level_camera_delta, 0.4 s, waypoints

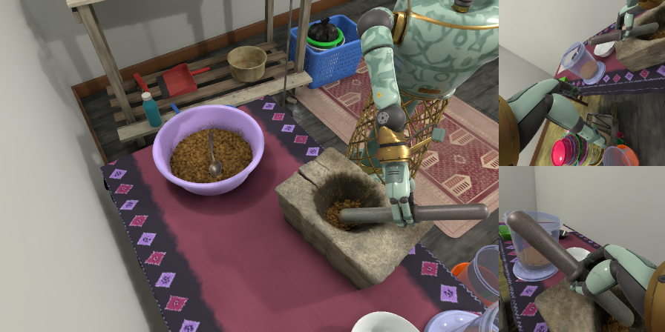R 310 586 322, 44 81 -39, -50 -14 -85, 19, tips 11 23 104, 17 54 105, 3 54 106. L 574 491 466, 0 100 0, 23 0 97, 81, tips 13 10 103, 18 -89 104, 3 -89 105. Camera 770, -2 79 62, 100 3 0

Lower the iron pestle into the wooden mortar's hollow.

R486492509492500487483t508528489i500485494m501488494 L499500501500500500500
